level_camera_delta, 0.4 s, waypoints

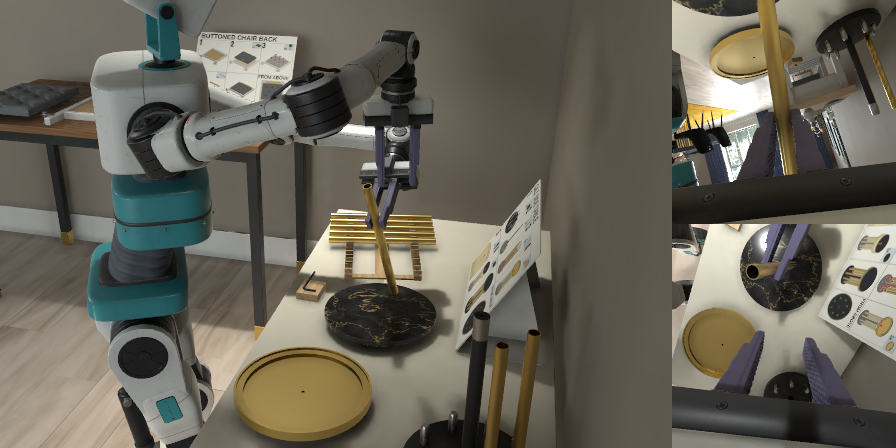R 122 526 1349, 3 100 3, 100 -3 4, 50. L 90 662 1444, -25 41 -88, 92 -17 -35, 19. Base. Camera 930, 0 42 91, 100 0 0

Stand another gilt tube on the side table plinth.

R471492566496479503500 L504457473479482525481 B500500500
